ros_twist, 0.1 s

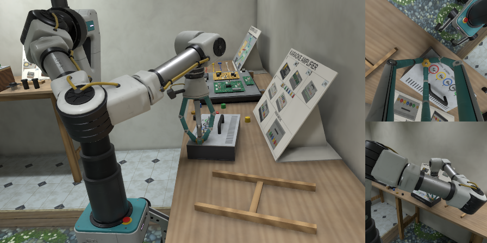R 458 -194 69, 0 0 -100, -15 99 0, 19, tips 0 -15 198, 13 8 199, -15 7 199. Base. Camera 549 -999 471, -16 91 -38, 99 13 -9

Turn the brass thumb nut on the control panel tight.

twist: {linear: {x: 0.000, y: 0.000, z: 0.000}, angular: {x: 0.01, y: 0.00, z: -1.14}}
gripper: {position: 0.004}
thumb: {thumb_x: 0.000, thumb_y: 0.000, thumb_z: 0.000}
index: {index_x: 0.000, index_y: 0.000, index_z: 0.000}
middle: {middle_x: 0.000, middle_y: 0.000, middle_z: 0.000}
cmd_vel: {linear: {x: 0.000, y: 0.000}, angular: {z: 0.00}}
